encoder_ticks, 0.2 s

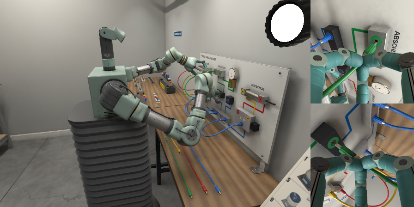R joints 54 13 -28 106 84 -104 -73, 600 4 255, 51 64 -57, -85 45 -26, 0, tips 0 -6 134, 8 1 136, -7 2 136. L joints 92 32 -67 118 78 -107 -48, 607 87 385, 86 -19 -47, 50 43 75, 0, tips 0 9 133, 9 -3 132, -6 -3 132. Torso joints 399. Base. Camera 95 -955 610, 16 92 -35, 98 -18 -4
2667,2200,1725,3257,3004,862,1213,0,0,-6,134,8,1,136,-7,2,136,3093,2416,1289,3396,2937,832,1496,0,0,9,133,9,-3,132,-6,-3,132,399,0,0,2048

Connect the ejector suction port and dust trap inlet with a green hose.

2672,2193,1726,3236,2998,870,1198,32,0,16,113,-24,-13,99,24,-14,99,3087,2412,1290,3379,2925,845,1479,20,0,-11,114,-19,11,104,18,10,105,399,0,0,2048
